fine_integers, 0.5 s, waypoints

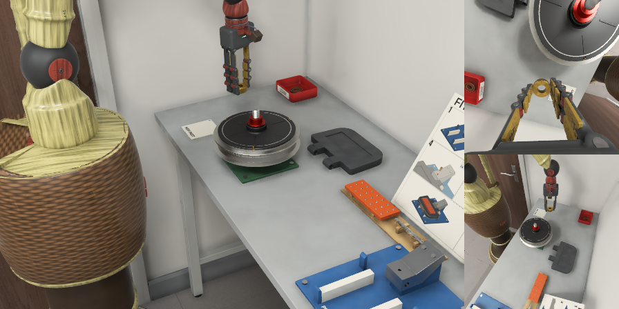R 518 227 155, 0 0 -100, -86 -51 0, 40. Base. Camera 192 -1284 874, 16 83 -53, 97 -22 -5
51808,22744,15512,-27297,15518,-15,4000,0,0,0

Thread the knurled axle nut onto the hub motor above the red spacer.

51954,14523,21969,-29770,9889,2,69,9,19,1
